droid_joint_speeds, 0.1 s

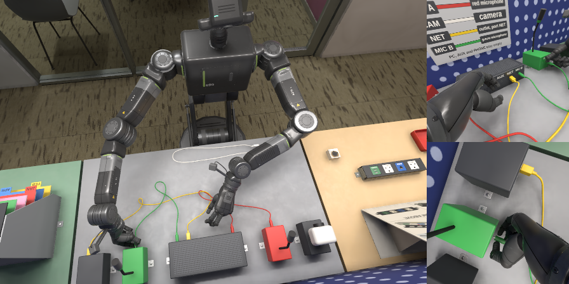R joints 77 39 -60 37 -102 72 -84, 684 -403 853, 38 70 -61, 4 -67 -74, 7, tips 18 31 106, 18 62 108, 7 44 66, -10 41 58, -22 41 52. L joints 84 15 -93 83 -147 38 -88, 605 -114 891, 15 -53 -84, -95 16 -26, 23, tips 17 -47 122, 21 -85 126, 3 -85 125, -9 -33 67, -19 -34 60. Torso joints 246. Base. Camera 768 -137 1851, -44 8 -90, 14 99 2

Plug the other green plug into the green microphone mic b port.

[-0.11, 0.18, 0.01, 0.36, 0.01, 0.01, 0.17, 0.93, 0.000, 0.000, 0.000, 0.000, 0.000, 0.000, -0.005, 0.004, 0.016, 0.000, -0.005, 0.021, 0.000, 0.000, 0.000, 0.00, 0.00, 0.00, 0.00, 0.00, 0.01, 0.00, 0.76, 0.000, 0.000, 0.000, 0.000, 0.000, 0.000, 0.000, 0.000, 0.000, 0.000, 0.000, 0.000, 0.000, 0.000, 0.000, 0.000, 0.000, 0.000, 0.00]
